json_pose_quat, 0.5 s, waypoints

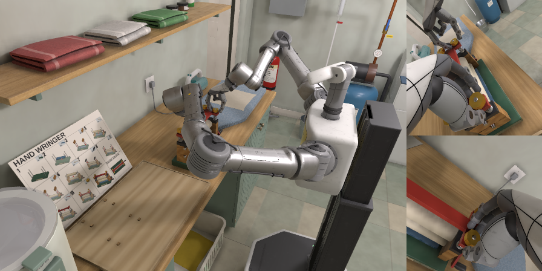R 554 -141 1057, 0 -1 -100, 99 -11 0, 31, tips 15 27 134, 25 74 136, 6 73 135, -11 45 62. L 576 108 1057, 0 2 -100, 10 99 1, 31, tips 15 -28 134, 26 -75 135, 7 -75 135, -11 -45 62. Base. Camera 164 1111 1747, 28 -79 -54, -93 -35 3
{"right": {"position": [0.554, -0.141, 1.057], "rotation": [0.003, 0.744, 0.668, -0.005], "gripper": 0.031, "thumb": [0.015, 0.027, 0.134], "index": [0.025, 0.074, 0.136], "middle": [0.006, 0.073, 0.135], "ring": [-0.011, 0.045, 0.062]}, "left": {"position": [0.576, 0.108, 1.057], "rotation": [0.002, -0.053, -0.999, -0.007], "gripper": 0.031, "thumb": [0.015, -0.028, 0.134], "index": [0.026, -0.075, 0.135], "middle": [0.007, -0.075, 0.135], "ring": [-0.011, -0.045, 0.062]}, "base": [0.000, 0.000, 0.000]}

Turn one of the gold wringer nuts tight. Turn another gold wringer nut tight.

{"right": {"position": [0.555, -0.144, 1.057], "rotation": [-0.003, 0.330, 0.944, -0.001], "index": [0.025, 0.075, 0.135], "middle": [0.006, 0.075, 0.135], "ring": [-0.011, 0.043, 0.071]}, "left": {"position": [0.574, 0.107, 1.056], "rotation": [0.003, 0.436, -0.900, -0.003], "thumb": [0.014, -0.027, 0.133], "index": [0.026, -0.074, 0.135], "ring": [-0.011, -0.044, 0.071]}}
